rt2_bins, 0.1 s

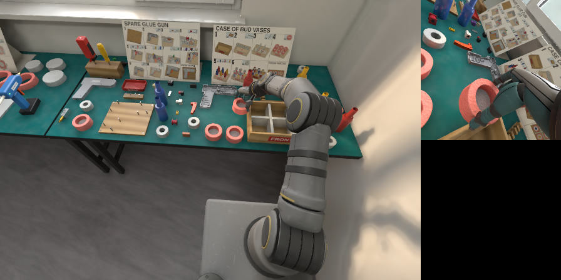R 641 64 116, 0 0 -100, 79 61 0, 53, tips 13 -6 105, 13 82 106, 5 37 55. Base. Head 4 57. Camera 9 164 771, 54 4 -84, 7 -100 0

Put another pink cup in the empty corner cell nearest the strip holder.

0 130 112 131 128 129 132 134 128 128 128 128 128 128 128 128 128 128 128 128 128 128
